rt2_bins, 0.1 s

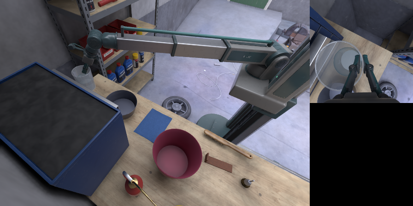R 944 629 1047, 43 27 -86, 51 -86 -1, 7. Base. Camera 265 997 1628, 28 -54 -80, -85 -52 5

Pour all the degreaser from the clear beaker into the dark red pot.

0 109 128 130 128 127 137 254 128 128 128
